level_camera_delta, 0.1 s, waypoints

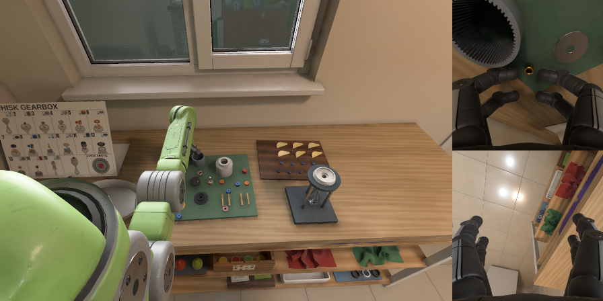R 582 531 108, 0 100 0, -38 0 93, 126, tips 18 -74 147, 18 74 147, -18 74 147, -18 -74 147. L -196 692 629, -20 97 16, -60 0 -80, 23, tips 18 20 130, 18 -19 131, -18 -19 131, -18 20 131. Base. Head 28 46. Camera 717, 0 72 70, 100 0 0

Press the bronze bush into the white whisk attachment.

R500500500 L500501500500500500493t500495500i500505500m500505500r500495500 B501499500 E499500
